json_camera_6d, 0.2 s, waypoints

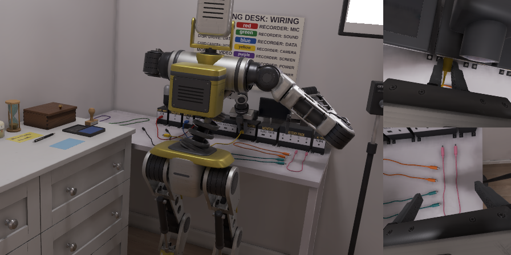R 470 23 1809, 3 73 68, 97 13 -19, 110. L 255 14 2120, 10 78 62, 92 16 -36, 18. Base. Camera 1346, 8 -96 -26
{"right": {"position": [0.470, 0.023, 1.809], "rotation": [0.224, -0.666, 0.711, 0.974, 0.129, -0.186], "gripper": 0.110}, "left": {"position": [0.255, 0.014, 2.120], "rotation": [0.382, -0.608, 0.696, 0.918, 0.165, -0.360], "gripper": 0.018}, "base": [0.000, 0.000, 0.000]}

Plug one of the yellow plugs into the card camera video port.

{"right": {"position": [0.470, 0.023, 1.808], "rotation": [0.224, -0.667, 0.710, 0.974, 0.129, -0.186], "gripper": 0.110}, "left": {"position": [0.253, 0.013, 2.117], "rotation": [0.385, -0.602, 0.700, 0.918, 0.170, -0.359], "gripper": 0.028}, "base": [0.000, 0.000, 0.000]}
